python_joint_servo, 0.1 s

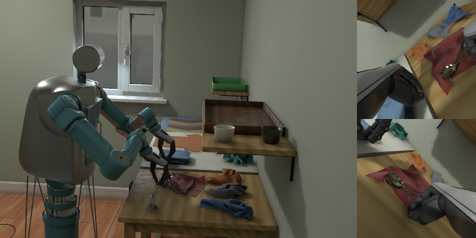R joints 59 19 -77 113 14 -97 80, 463 -27 21, 0 0 -100, 100 -1 0, 5, tips 15 37 124, 21 57 125, 4 57 126. L joints 43 37 -43 128 22 -96 53, 480 168 77, -1 0 -100, -100 1 1, 5, tips 15 -36 124, 21 -57 125, 4 -56 125. Torso joints 224. Base. Camera 613 -1930 710, -4 98 -21, 100 4 4
right.servo_j([1.030, 0.340, -1.345, 1.978, 0.253, -1.688, 1.390])
right.gripper.move(0.005)
right.move_thumb(0.015, 0.037, 0.124)
right.move_index(0.021, 0.057, 0.125)
right.move_middle(0.004, 0.057, 0.126)
left.servo_j([0.745, 0.637, -0.757, 2.235, 0.380, -1.680, 0.930])
left.gripper.move(0.005)
left.move_thumb(0.015, -0.036, 0.124)
left.move_index(0.021, -0.057, 0.125)
left.move_middle(0.004, -0.056, 0.125)
torso.move(0.224)
base.move(0.000, 0.000, 0.000)

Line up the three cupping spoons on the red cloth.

right.servo_j([1.028, 0.343, -1.344, 1.970, 0.256, -1.678, 1.386])
right.move_thumb(0.016, 0.038, 0.124)
left.move_middle(0.004, -0.057, 0.125)
